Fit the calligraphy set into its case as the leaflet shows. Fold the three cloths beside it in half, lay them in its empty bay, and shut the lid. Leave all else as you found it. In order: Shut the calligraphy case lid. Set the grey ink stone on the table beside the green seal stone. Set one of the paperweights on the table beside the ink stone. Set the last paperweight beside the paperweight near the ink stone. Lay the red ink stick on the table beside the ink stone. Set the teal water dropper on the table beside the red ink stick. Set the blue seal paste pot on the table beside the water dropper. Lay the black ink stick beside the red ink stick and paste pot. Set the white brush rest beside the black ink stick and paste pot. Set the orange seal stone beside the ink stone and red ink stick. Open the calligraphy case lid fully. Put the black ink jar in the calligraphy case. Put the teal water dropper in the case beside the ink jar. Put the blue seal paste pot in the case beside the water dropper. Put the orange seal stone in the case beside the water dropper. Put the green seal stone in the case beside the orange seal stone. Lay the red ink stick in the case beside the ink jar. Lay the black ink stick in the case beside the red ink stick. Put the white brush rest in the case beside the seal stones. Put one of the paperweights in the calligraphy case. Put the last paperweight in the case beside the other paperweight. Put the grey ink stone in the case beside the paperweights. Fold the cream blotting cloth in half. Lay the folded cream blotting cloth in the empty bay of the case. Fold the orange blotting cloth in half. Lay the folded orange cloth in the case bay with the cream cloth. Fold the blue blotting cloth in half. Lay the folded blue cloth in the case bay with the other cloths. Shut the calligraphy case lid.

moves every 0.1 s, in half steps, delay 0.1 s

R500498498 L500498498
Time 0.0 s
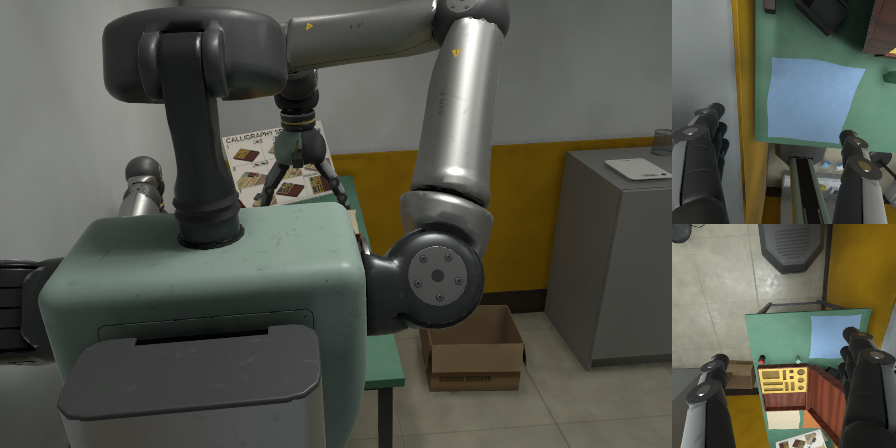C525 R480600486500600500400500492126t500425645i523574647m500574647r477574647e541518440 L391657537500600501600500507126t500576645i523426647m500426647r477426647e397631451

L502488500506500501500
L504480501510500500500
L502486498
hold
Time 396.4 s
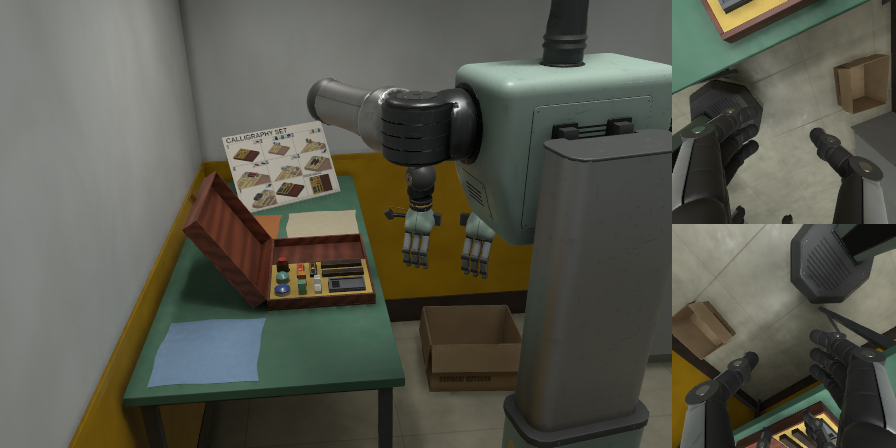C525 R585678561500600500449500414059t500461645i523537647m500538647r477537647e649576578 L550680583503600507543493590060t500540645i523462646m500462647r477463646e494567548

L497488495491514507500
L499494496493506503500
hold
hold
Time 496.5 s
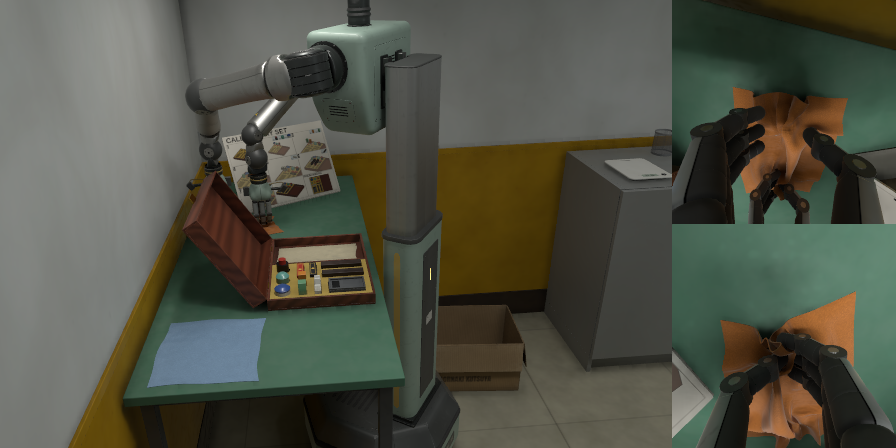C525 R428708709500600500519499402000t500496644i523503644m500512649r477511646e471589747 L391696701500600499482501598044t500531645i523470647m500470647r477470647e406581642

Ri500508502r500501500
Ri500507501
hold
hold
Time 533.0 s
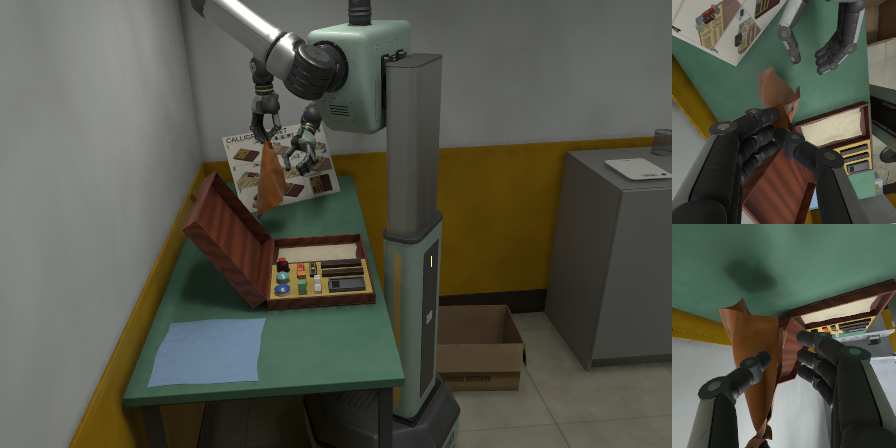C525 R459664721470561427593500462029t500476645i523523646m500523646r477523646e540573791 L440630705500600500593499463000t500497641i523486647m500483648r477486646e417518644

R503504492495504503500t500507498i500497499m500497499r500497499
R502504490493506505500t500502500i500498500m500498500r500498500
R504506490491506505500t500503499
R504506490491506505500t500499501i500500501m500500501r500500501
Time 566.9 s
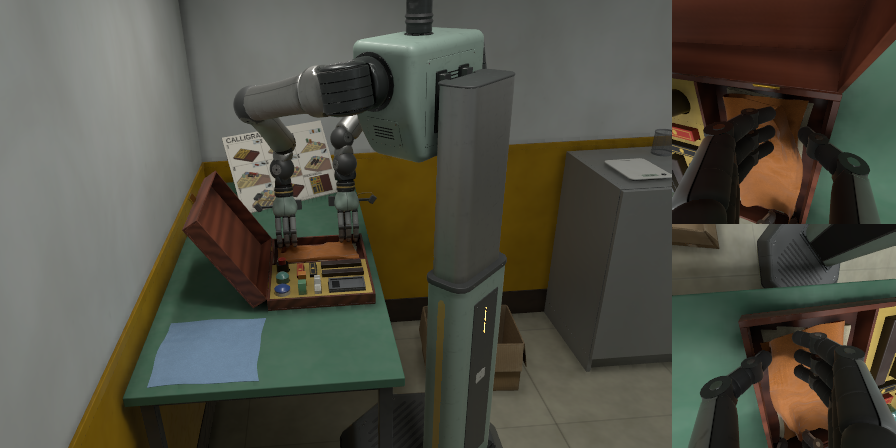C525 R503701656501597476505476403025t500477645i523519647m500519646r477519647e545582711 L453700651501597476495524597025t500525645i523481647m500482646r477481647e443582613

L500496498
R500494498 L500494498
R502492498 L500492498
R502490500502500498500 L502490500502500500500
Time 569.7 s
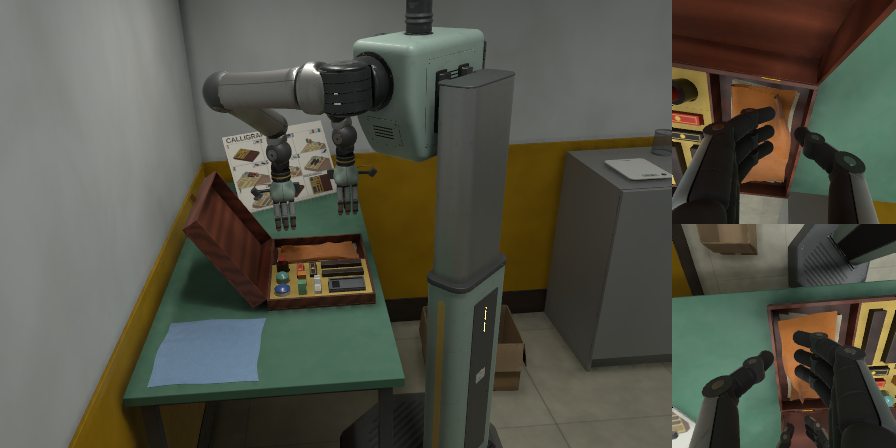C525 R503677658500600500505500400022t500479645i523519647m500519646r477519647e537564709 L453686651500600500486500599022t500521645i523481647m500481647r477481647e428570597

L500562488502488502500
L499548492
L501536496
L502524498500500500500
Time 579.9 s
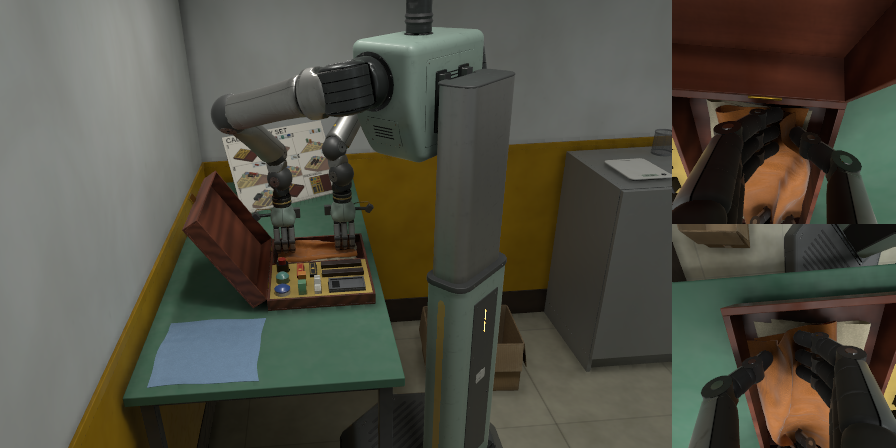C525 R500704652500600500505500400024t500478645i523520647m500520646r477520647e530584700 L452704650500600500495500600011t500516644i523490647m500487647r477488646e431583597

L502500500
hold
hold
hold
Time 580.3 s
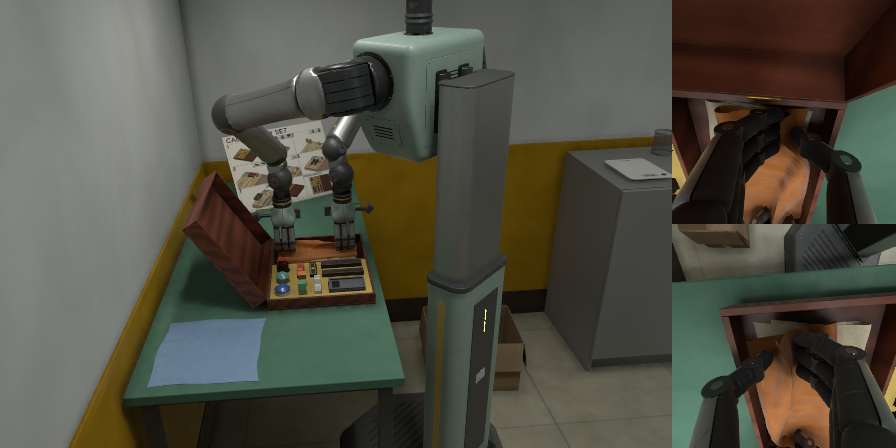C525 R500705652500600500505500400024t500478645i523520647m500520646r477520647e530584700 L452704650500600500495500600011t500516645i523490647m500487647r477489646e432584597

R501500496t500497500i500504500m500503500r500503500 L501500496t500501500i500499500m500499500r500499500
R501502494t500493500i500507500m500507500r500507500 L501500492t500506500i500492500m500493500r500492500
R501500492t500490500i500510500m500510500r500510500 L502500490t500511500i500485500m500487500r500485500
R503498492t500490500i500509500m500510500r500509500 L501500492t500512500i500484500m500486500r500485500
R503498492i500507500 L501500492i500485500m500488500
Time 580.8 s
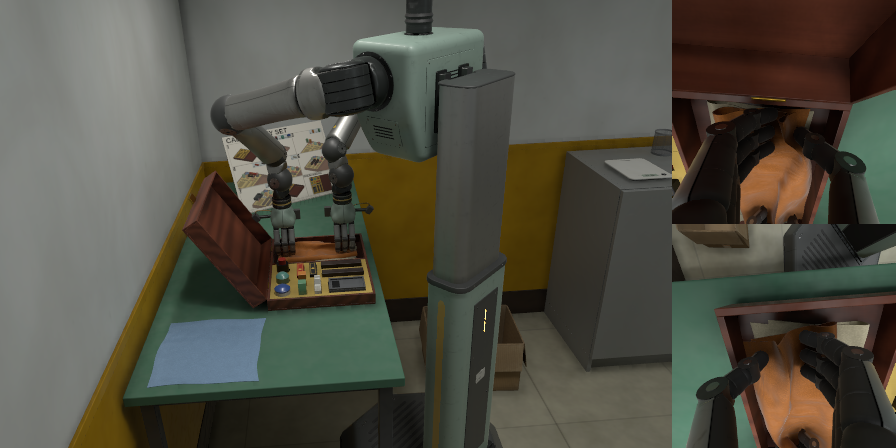C525 R500705651500600500505500400039t500471645i523527647m500528647r477528647e529585699 L452705648500600500495500600025t500522645i523481647m500480646r477480646e431584597

R501500492m500503500 L503498492t500506500i500489500m500491500
R501500492 L503498492i500492500m500494500
R501498492 L501500494i500495500m500496500r500499500
L501500494m500501500
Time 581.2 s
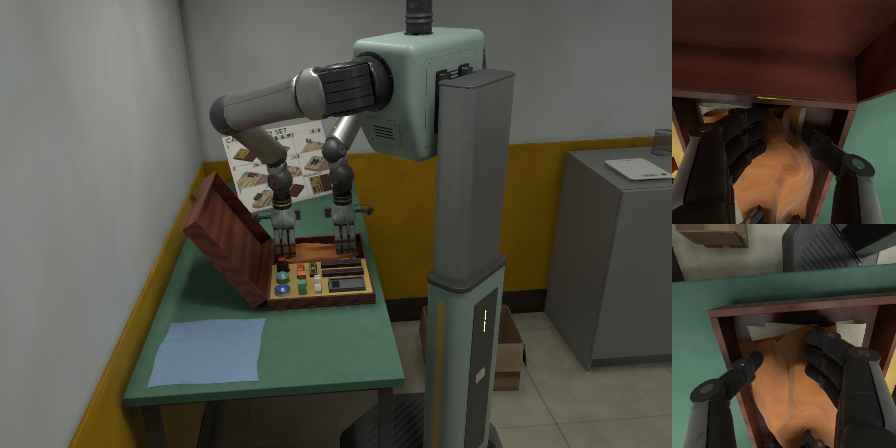C525 R500705649500600500505500400048t500466645i523532647m500532647r477532647e529585698 L452705647500600500495500600043t500530645i523469646m500469646r477472647e431584596

R503498496 L501498494i500499500
Lm500503500
Li500501500
Li500502500
Lm500502501
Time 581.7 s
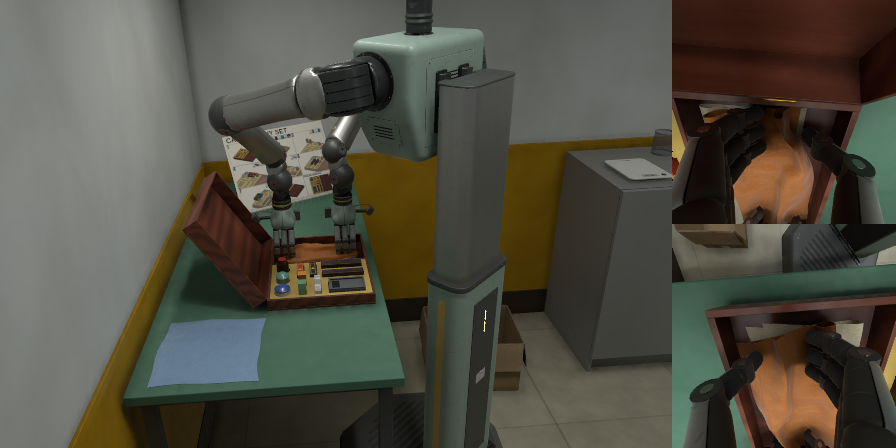C525 R500705649500600500505500400048t500466645i523532647m500532647r477532647e529586698 L452705646500600500495500600041t500530645i523469646m500472646r477472647e430584595

R500498498t500502500i500498500m500498500r500498500 Lt500499500i500501500r500502500
R500494498t500506500i500495500m500495500r500494500 L502500502502500500500t500496500i500504500m500504500r500505500
R502488500t500509500i500491500m500492500r500491500 L501500504504500501500i500507500m500506499
R502484500t500505500i500495500m500495500r500494500 L503498505504500499500t500496500i500504500r500505500
R502482498t500506500i500495500m500495500r500494500 L503498505504500499500t500496500i500504500m500505500
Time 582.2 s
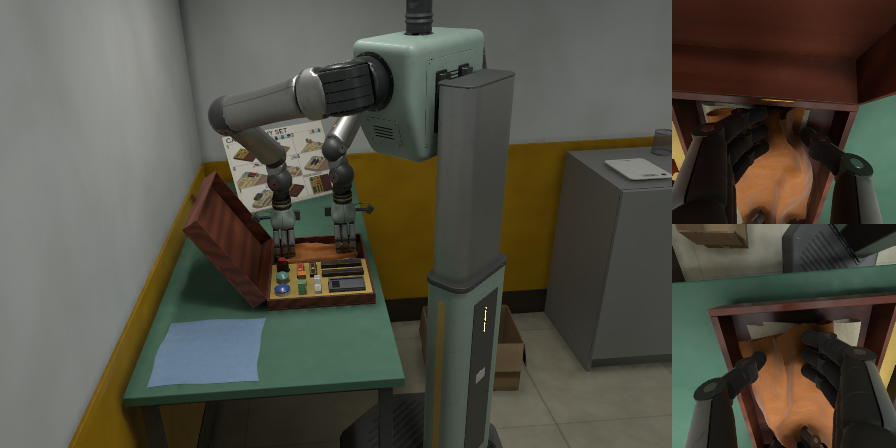C525 R500703649500600500505500400036t500472645i523526647m500526647r477525647e529584699 L452705647500600502495498600033t500527645i523474646m500476646r477477646e430584595

R503480496t500505500i500495500m500495500 L501500506504500501500t500496500i500504500
R501478496t500508498i500496499m500496499r500496499 L501500506i500504500
R501478492t500502500i500499500m500499500r500499500 L501500506t500497500i500501500m500501500r500502500
R500480486t500502500i500499500m500499500r500499500 L501500504t500500501r500501500
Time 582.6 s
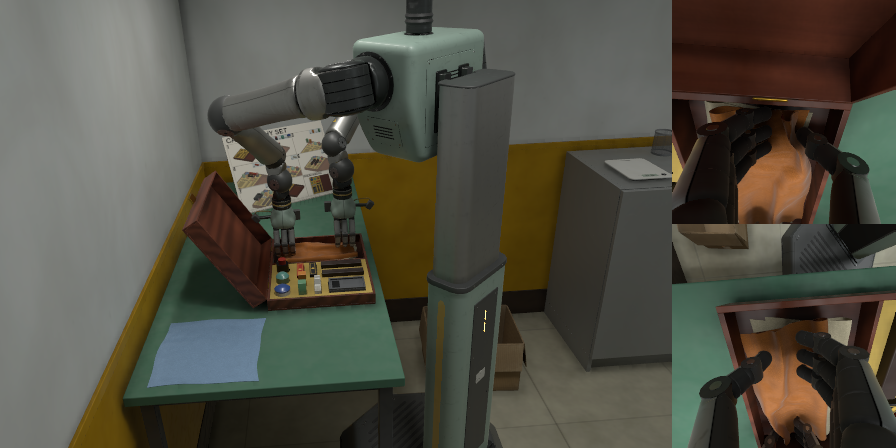C525 R500699648500600500505500400026t500478644i523522646m500522646r477521646e528582699 L452705649500600503495497600026t500523645i523477646m500479646r477479646e430584595

R501484480t500499500 L502498502t500499500
R500486476 L502496502t500496499i500502500m500502500r500502500
R500490476 L502492500498500500500i500503500m500503500
R502496478 L502484500496500499500t500501500i500502500m500500501r500499500
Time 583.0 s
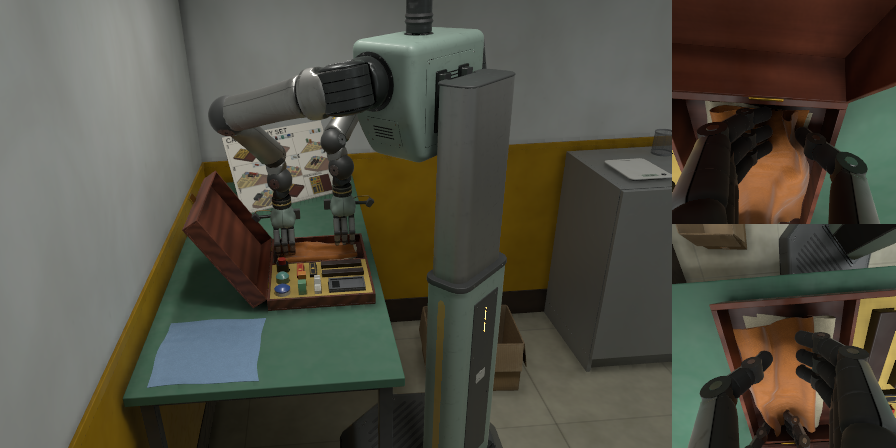C525 R499696644500600500505500400026t500477645i523521646m500521646r477521647e527581698 L452704649500600503495497600024t500521644i523478646m500479646r477480646e430584595

R503498480 L502476498496500499500m500499500
R503498484 L505470495496500501500
R503498484 L507466483
R502500486 L511470471498500500500
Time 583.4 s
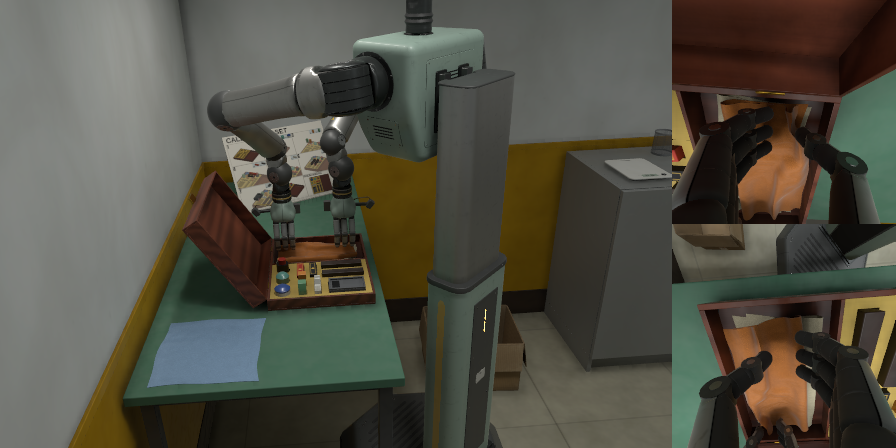C525 R500696640500600500505500400026t500477644i523521646m500521646r477521647e525582696 L452699649500600500495500600025t500522645i523479646m500479647r477479646e430581596

R502498488 L515478456496500499500
R501498492 L519486448492500499500
R501498494 L516494450492500499500
Re496496497 L513498460494500501500
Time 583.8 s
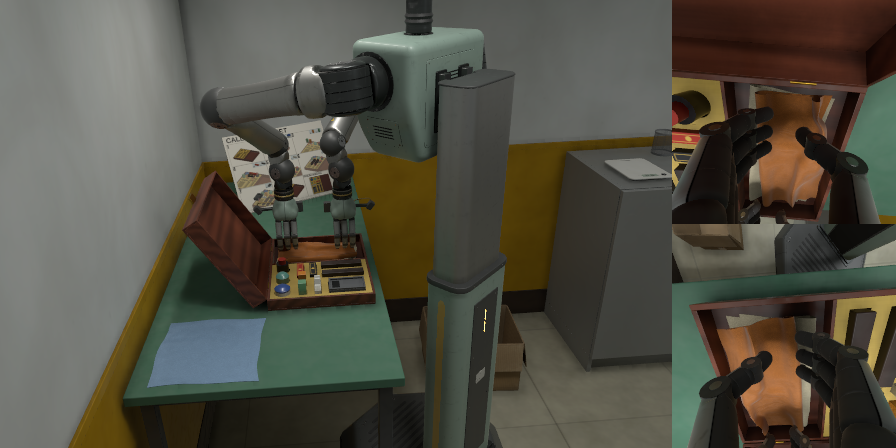C525 R500696638500600500505500400026t500477644i523521646m500521646r477521647e524583694 L455695639500600497495504600026t500523645i523479646m500479646r477479646e427578592

R502500498 L510500473496500501500
L507500483496500499500
L504500490496500499500
R502498498
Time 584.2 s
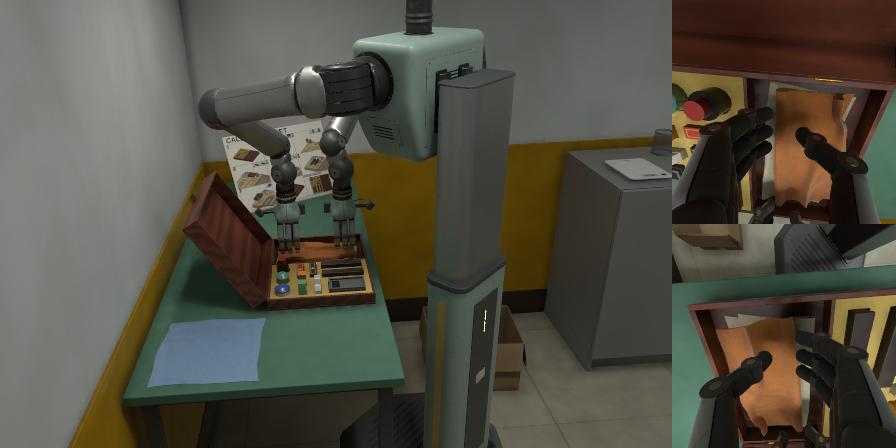C525 R500696638500600500505500400026t500477644i523521646m500521646r477521647e523582694 L457695634500600494495506600026t500523645i523479646m500479646r477479646e426578589

hold
L502498500
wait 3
R504500501
hold
hold
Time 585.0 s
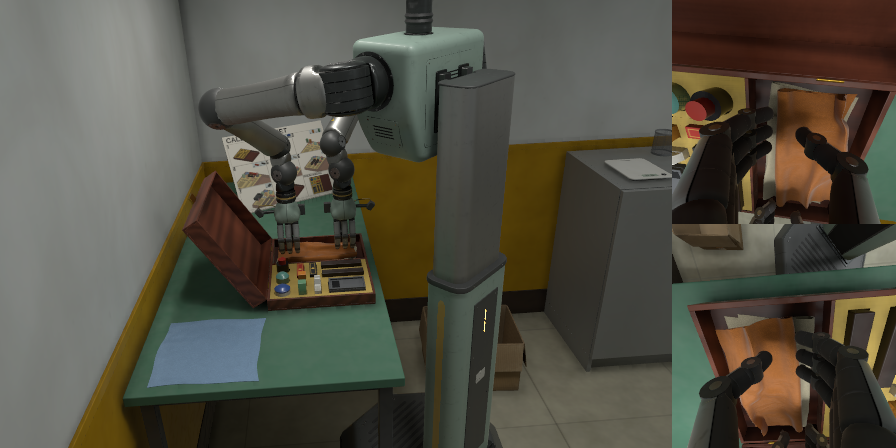C525 R500696638500600500505500400026t500477644i523521646m500521646r477521647e523582694 L457695634500600493495507600026t500523645i523479646m500479646r477479646e426578590

hold
R502502500498500502500 L502502500
R502504498496500501500 L502508500498500500500
R502508498494500499500 L502512498496500499500
R500510498492500501500 L502512498494500501500
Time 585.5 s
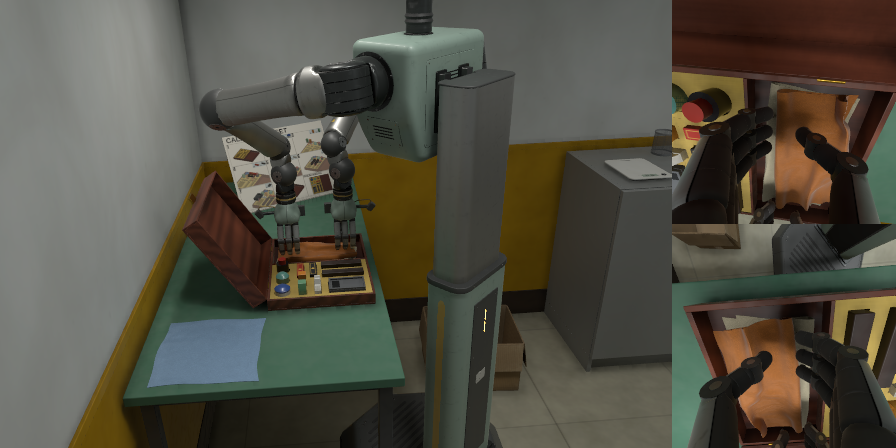C525 R500697638500600498505498400026t500477644i523521646m500521646r477521647e524583695 L457697634501600492495508600026t500523645i523479646m500479646r477479646e426579590

R498510498490500500500 L500514500
R500510500490500500500 L502514500496500499500
R502512498492500501500 L502514498
R502514498494500499500 L502516498
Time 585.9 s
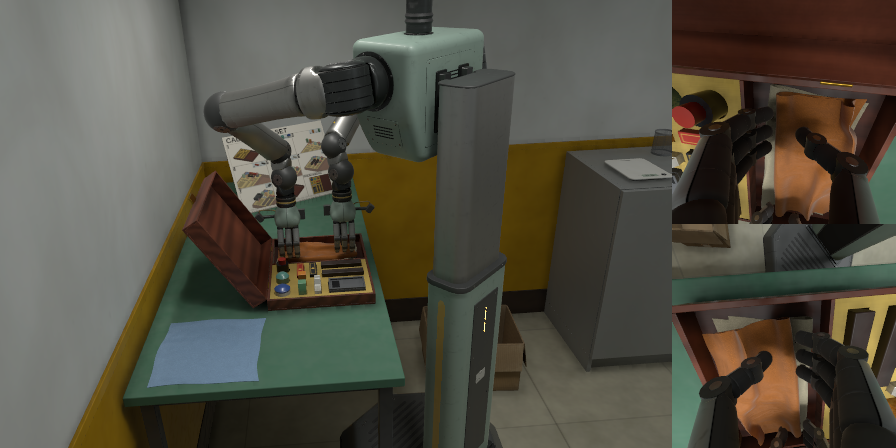C525 R499699637500600491505491401026t500477644i523521646m500521646r477521647e527585697 L457700634501599488495512599026t500523645i523479646m500479646r477479646e428581593

R500516498496500499500 L502514500
R500518498 L502512500
R502516498 L500508498
R502510498 L500504498
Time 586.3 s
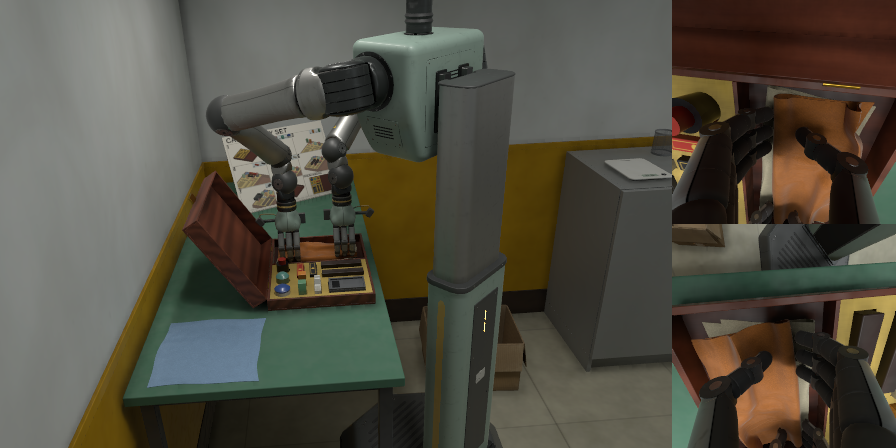C525 R499703637501599488505488401026t500477644i523521646m500521646r477521647e529587697 L457703634501599488495512599026t500523645i523479646m500479646r477479646e429583594

hold
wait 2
R502500498t500502500i500497500m500497500r500496500 L503500496t500497500i500502500m500503500r500503500
R503500496t500504500i500495500m500496500r500495500 L503502494t500496500i500504500m500505500r500505500
R503500492m500496500r500495500 L503502492t500496500
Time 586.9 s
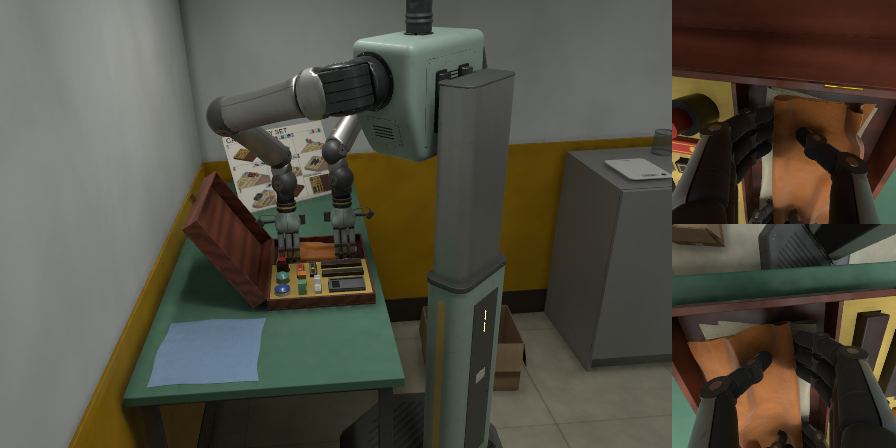C525 R499704637501599488505488401025t500477644i523521646m500521646r477520647e529589697 L457704633501599488495512599025t500522645i523480646m500480646r477479646e429584593

R501500492t500504500i500495500m500496500r500496500 L501500492t500496500i500504500m500504500r500505500
R501498494t500504500i500497500m500496500r500498500 L501498494t500499500i500499500m500501500r500501500
R503498494t500503499m500499499r500498499 L501498494t500492498i500503500m500504499r500504499
Rt500510496i500495498m500495498r500494498 L503498496t500486494i500507498m500508497r500507497
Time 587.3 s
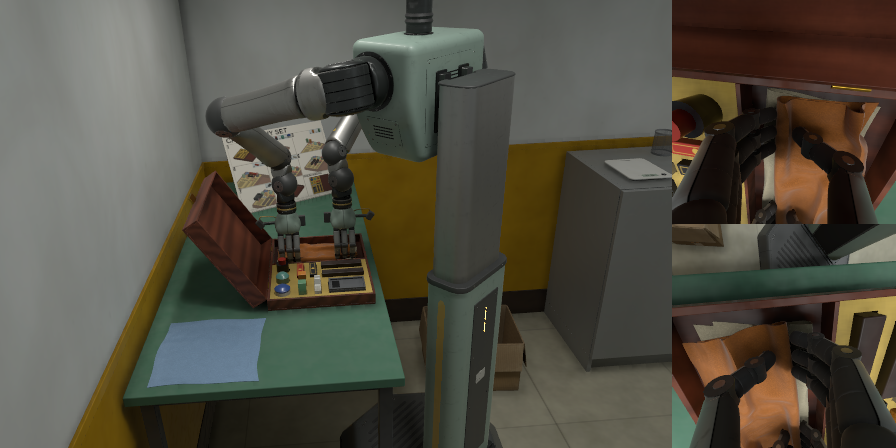C525 R499704636501599488505488401015t500482644i523515646m500515646r477515647e528589696 L457704632501599488495512599016t500518645i523483646m500484646r477485647e429584592

R502500498t500514494i500492497m500493498r500491497 Lt500484493i500509497m500509497r500508497
Rt500511496i500494498m500494499r500493498 Lt500490496i500506498m500506498
Rt500505498 Lt500497500i500502500m500502500r500502500
Rt500500501m500499500r500499500 Lt500500501i500499501m500502500r500500501
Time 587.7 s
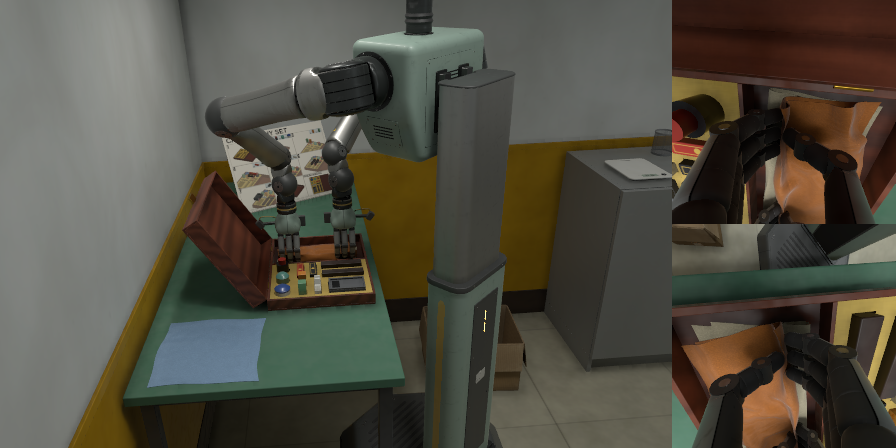C525 R500705635501599488505488401000t500493640i523508644m500511645r477507644e528589696 L457704632501599488495512599000t500507641i523491644m500489645r477492644e429584592

Rt500497502i500501501m500500501r500501501 Lt500502502m500501501r500498502
Rt500496503i500502502m500501501r500502502 Lt500503502i500498501
Rt500496503 Lt500504502
Rt500496502 Li500499501
Li500499501
Rt500498501 Lt500502501m500499500r500499501
Lt500502501
R502496498496500499500t500495501i500506501m500505501r500507501 L502496498496500501500t500502501i500499500r500499500
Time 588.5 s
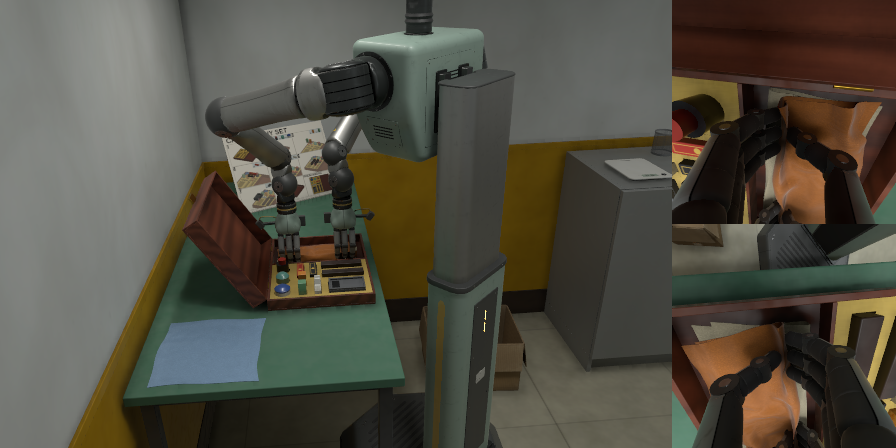C525 R500705635501599488505488401005t500488644i523510646m500511646r477509646e528589696 L457704632501599488495512599004t500511644i523488646m500490646r477490646e429584592

R503490496490500500500t500492501i500509501m500508501r500510501 L501490494490500500500t500505501i500497500m500496501r500496500
R503490496486500500500 L501486494486500500500t500507501i500494500m500493501r500493500
R503492496484500499500 L503490496484500499500t500507501i500494501m500492501r500492501
R503494496482500499500e519496517 L502494498482500499500t500505500r500495500
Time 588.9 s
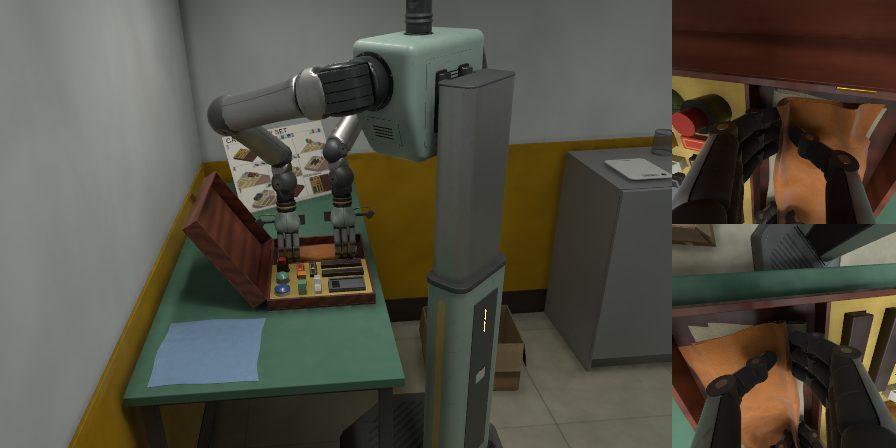C525 R500703635501598482505482402018t500482645i523517647m500517647r477517647e531589699 L457703631501598482495518598011t500515645i523485646m500487647r477486646e430583595

R501494496480500499500 L503494496482500499500t500503500i500498500m500497500
R501496496482500499500 L503494496482500499500
R501496494482500499500 L501496494482500499500
R501496492482500499500 L501496494482502501500
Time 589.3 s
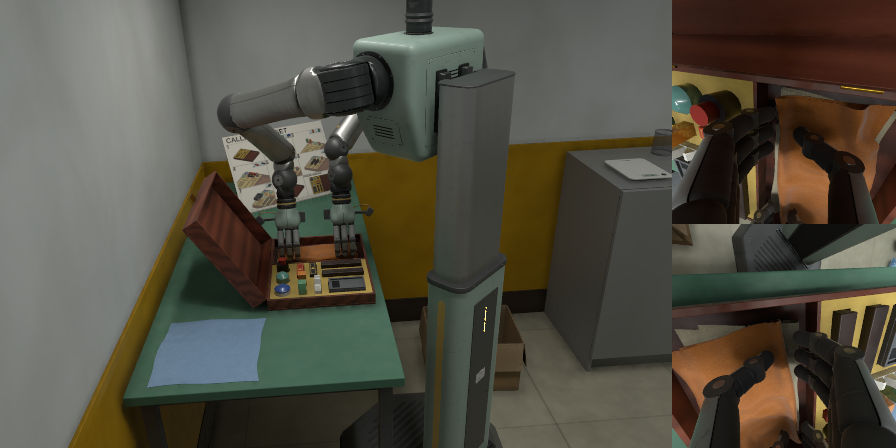C525 R500702634502595469505469405022t500480645i523519647m500519647r477519647e535589702 L457702630502595469495531595021t500520645i523481647m500481647r477481646e435584602

R502496490484500501500 L501494492484502501500
R502496488488500500500 L503494492488500500500
R502496486492500499500 L502496490492500499500
R503496484 L502496486496500499500
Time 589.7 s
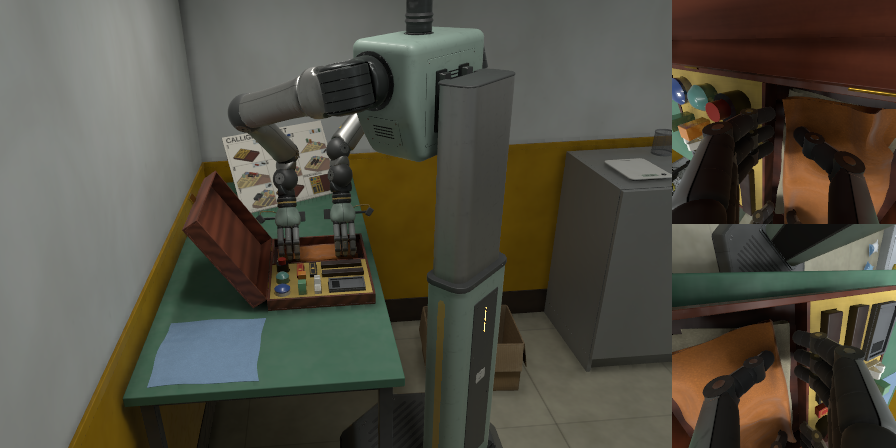C525 R500701631502590457505457410022t500479645i523519647m500519647r477519647e539591704 L457701628502590457496543590022t500520645i523481646m500481647r477481646e441586608

R503496484 L500496486
R502496486 L500496488
R502494488 L502494490
R502490490502500500500 L503490492504500501500
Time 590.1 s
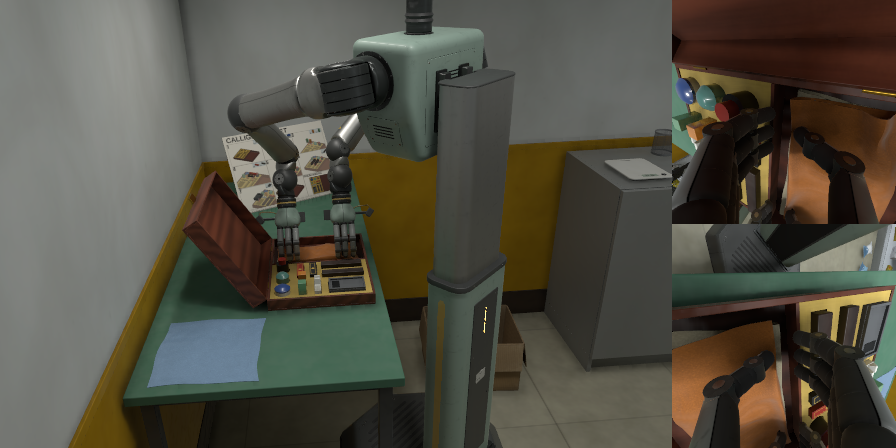C525 R500701629502590456504456410022t500479645i523519647m500519647r477519647e539591704 L457700626502590456496544590022t500520645i523481646m500481647r477481646e440586607

R501486494508500501500 L501486494508500501500
R501480496516500503500 L501480496514500500500e470474473
R500474498520500501500 L502474498520500501500e463468464
R500468502524500500500 L500468500524500502500e460466457
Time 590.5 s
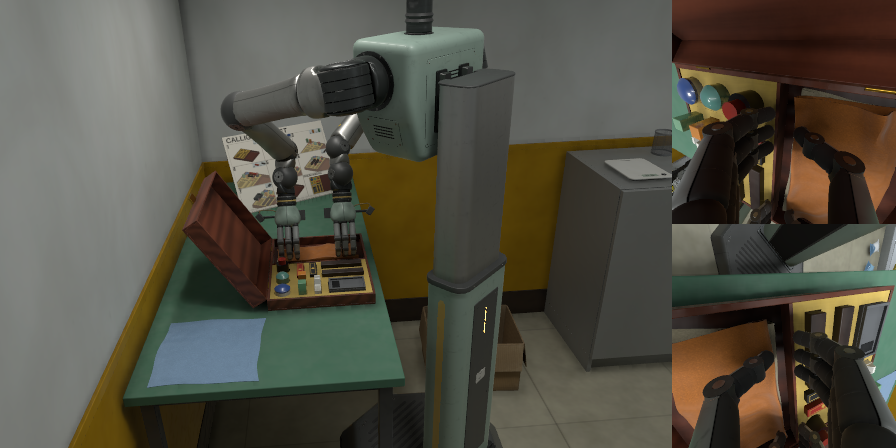C525 R500697628501593464505463407022t500479645i523519647m500519647r477519647e535588703 L457697625502593463496537593022t500520645i523481646m500481647r477481646e433580601

R501462504526500500500 L501462504526500500500
R503468505520500501500 L501466504520500499500
R502484502510500502500 L502482502
L504496501502500500500
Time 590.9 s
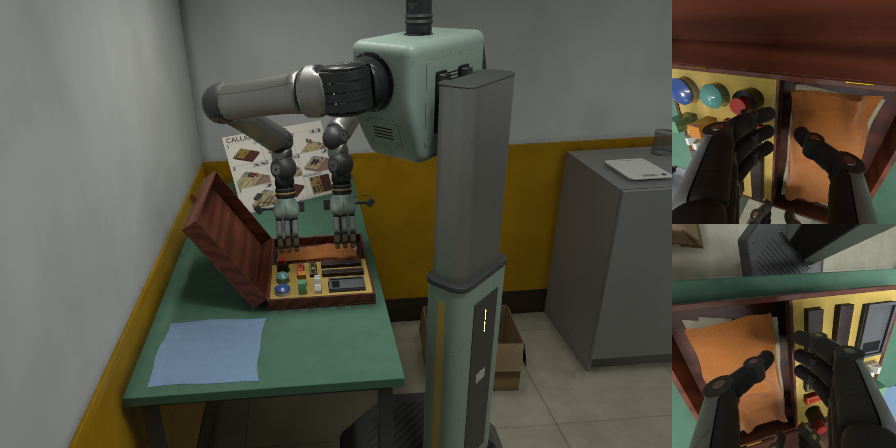C525 R500691629501598478505478403022t500479645i523519647m500519647r477519647e530583700 L457691626501598478496522598022t500520645i523481646m500481647r477481646e427575593

hold
hold
hold
R502498498
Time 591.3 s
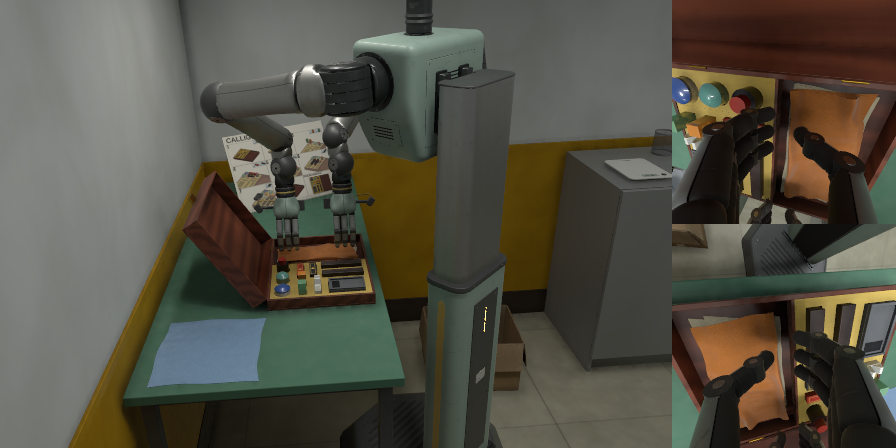C525 R500691629501598479505479402022t500479645i523519647m500519647r477519647e529582700 L457690627501598479496521598022t500520645i523481646m500481647r477481646e427575593

hold
hold
L502500498
hold
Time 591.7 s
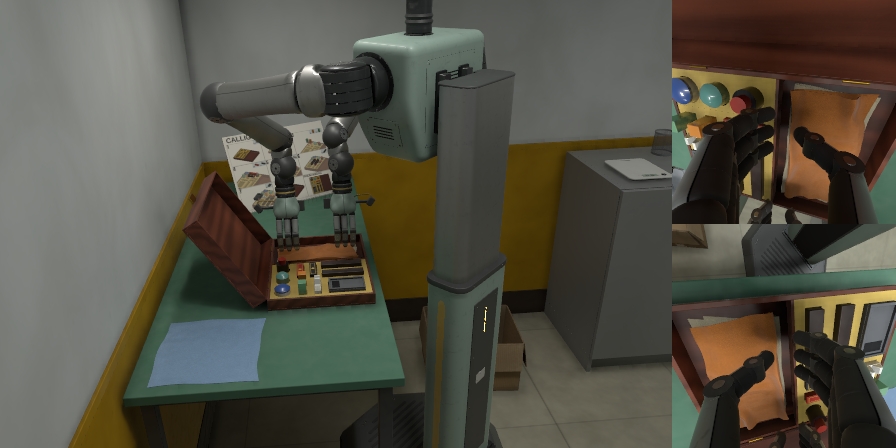C525 R500691629501598479505479402022t500479645i523519647m500519647r477519647e529582700 L457690627501598479496521598022t500520645i523481646m500481647r477481646e427575593

hold
R502492500502496500500 L500490500500496500500
R502484500502492500500 L502482502502492500500
R502476502504488501500 L502476502504486503500
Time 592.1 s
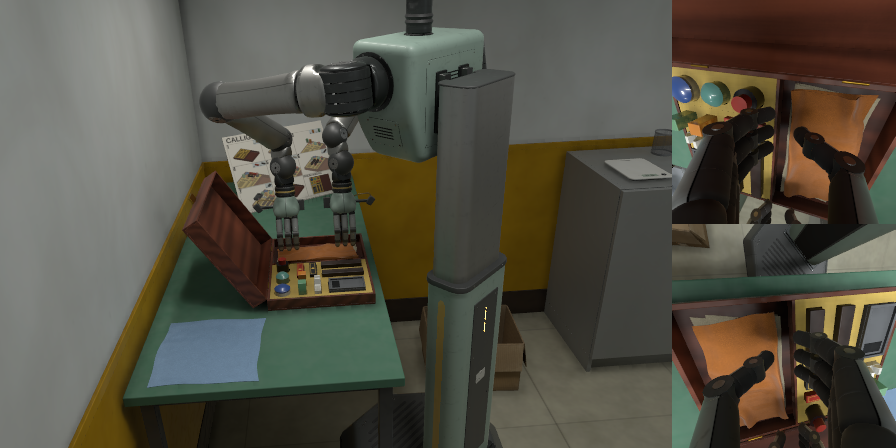C525 R500689630501598480508480402022t500479645i523519647m500519647r477519647e529581700 L457689627502598480493520598022t500520645i523481646m500481647r477481646e426574592

R501470504504484503500e488466498 L502470502504484503500
R501462506504478503500 L503462505504480503500
R503460509506476503500 L505460505506476503500
R506466515506474503500 L512464502506474503500
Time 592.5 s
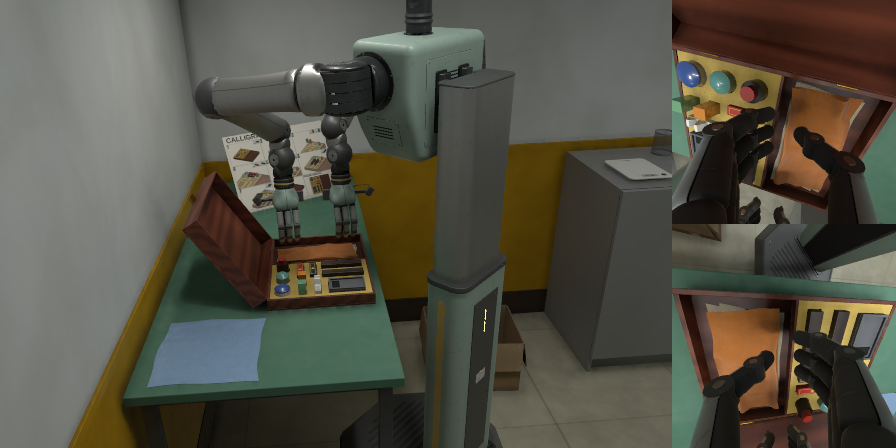C525 R500683631502598482521482404022t500479645i523519647m500519647r477519647e527575700 L457682628502598483480517596022t500520645i523481646m500481647r477481646e424571589

R504472525506474503500 L521472497506472503500
R505480531506474503500 L529480495506474503500
R507484534506474503500 L531484495506474503500
R507486534508474503500 L532486493504474503500
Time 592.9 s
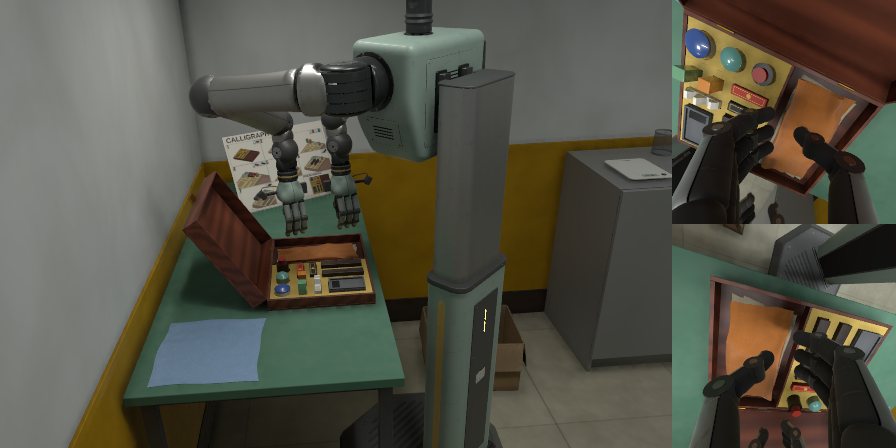C525 R500677638503599488542488410022t500479645i523519647m500519647r477519647e527566701 L462677627503599489458511590022t500520645i523481646m500481647r477481646e422570585

R507486534508474503500 L532486493506474503500
R507486534506474503500 L534486493506474503500
R507486534506474503500 L534486493506474503500
R507486534506474503500 L532486493506474503500
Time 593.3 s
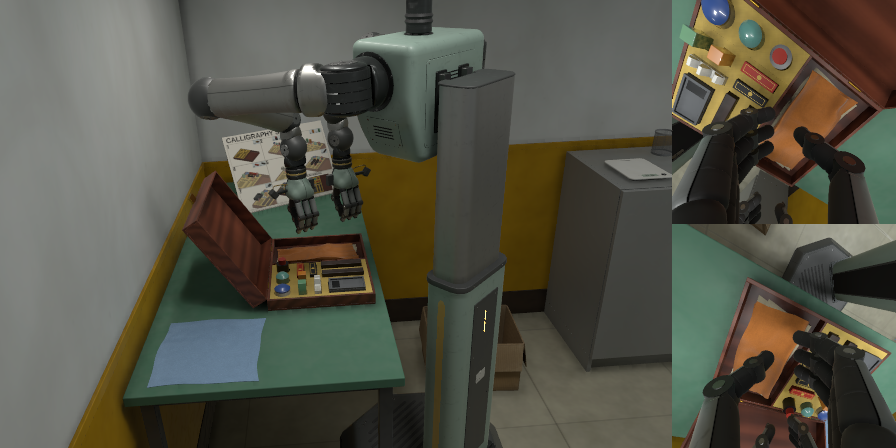C525 R501674645502600493560493420022t500479645i523519647m500519647r477519647e529561703 L469674626503600494441507580022t500520645i523481646m500481647r477481646e422570584

R507486534506474503500 L532486491505474505500
R507486534506474503500 L532486493505474505500
R507486534508474503500e509472506 L532486493506474503500e504496511
R506490525506480503500e506476503 L525488494504480501500e506490513
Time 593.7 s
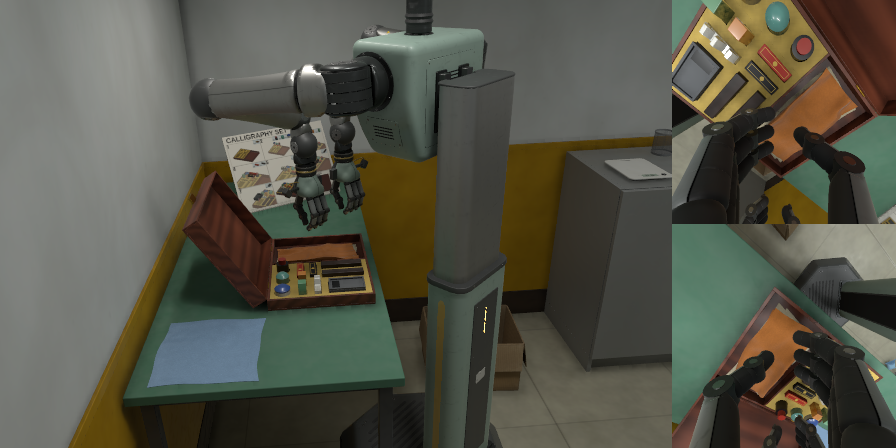C525 R502671653501600498575498433022t500479645i523519647m500519647r477519647e532555705 L475671625501600498426502567022t500520645i523481646m500481647r477481646e423571585

R503492517504486501500 L519492497502486500500e504486513
R504494511502492500500 L512494498502490502500e502484512
R503496507502494500500 L509496497e504486513
L505498497500498500500e501492504
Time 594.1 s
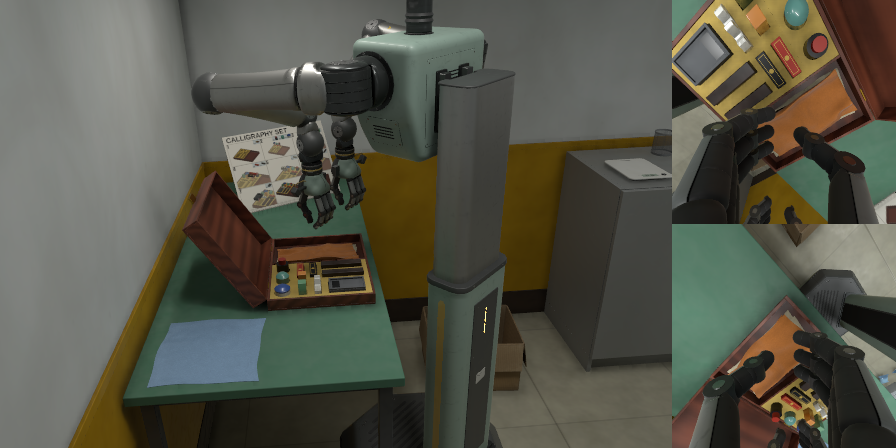C525 R503670656500600500579500439022t500479645i523519647m500519647r477519647e533553705 L478670624500600500421500561022t500520645i523481646m500481647r477481646e423568588

R502498500 L502498498
hold
hold
B500500501
B500500506
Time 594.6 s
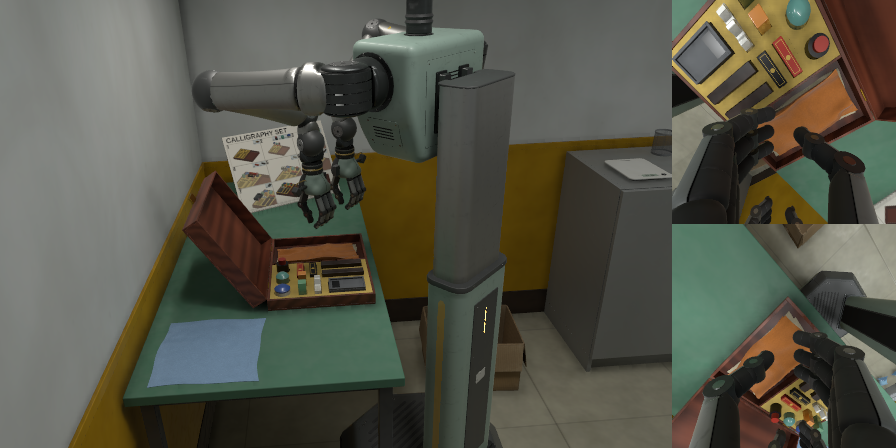C525 R503670656500600500580500440022t500479645i523519647m500519647r477519647e533553705 L478670624500600500420500560022t500520645i523481646m500481647r477481646e424567589

B501499516
B502499528
B503498540
B503498550
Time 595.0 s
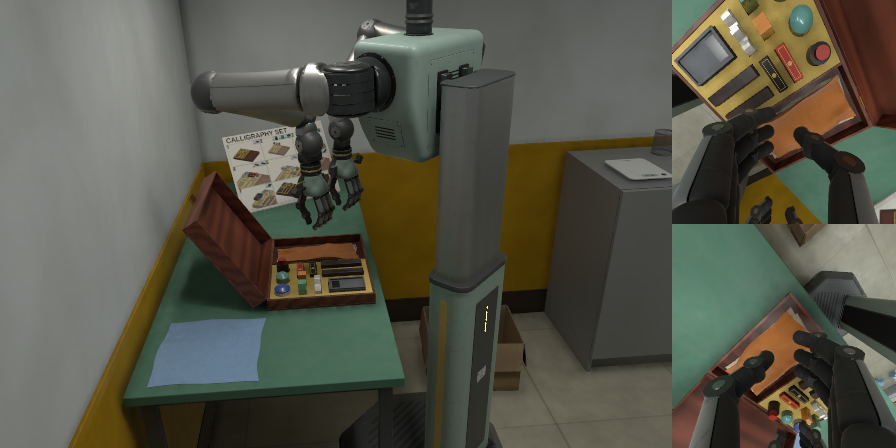C525 R500670654500600500582500443022t500479645i523519647m500519647r477519647e527553705 L477670621500600500418500557022t500520645i523481646m500481647r477481646e423567583

B504497559
B505497565
B505497571
B505497574
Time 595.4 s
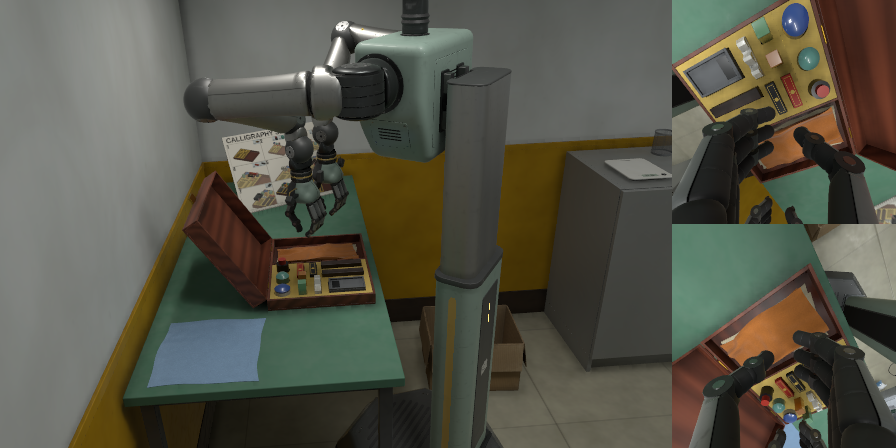C525 R487670645500600500591500459022t500479645i523519647m500519647r477519647e505553700 L470670609500600500409500542022t500520645i523481646m500481647r477481646e425567562

B505497577
B505497575
B505497574
B505497573
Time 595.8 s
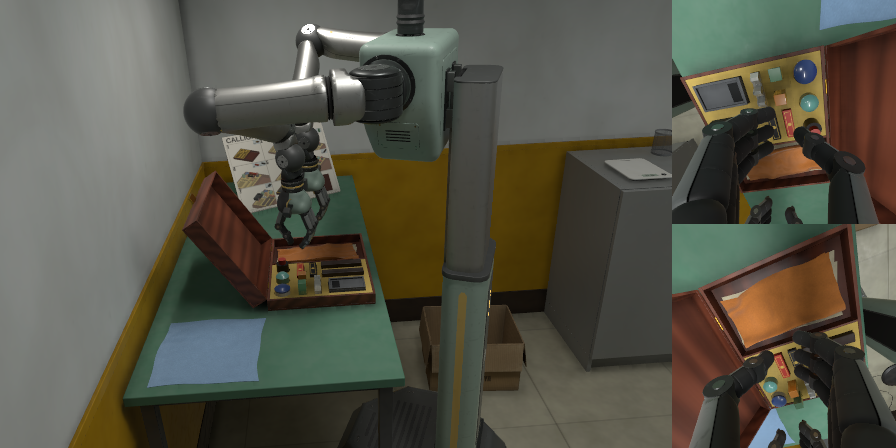C525 R474670630500600500598500480022t500479645i523519647m500519647r477519647e479553687 L466670591500600500402500520022t500520645i523481646m500481647r477481646e432567535

B505497567
B504497558
B503498549
B503498541
